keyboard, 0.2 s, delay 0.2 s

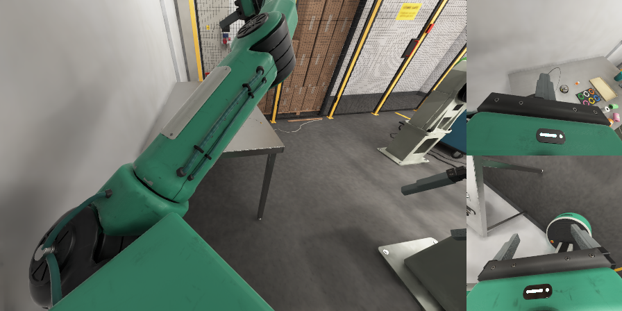R 413 294 173, -34 89 29, 69 45 -57, 110. L -35 -8 736, -87 41 29, 31 0 95, 0. Camera 1295, 0 64 77, 100 0 0

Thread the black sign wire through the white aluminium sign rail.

L> a19 w7
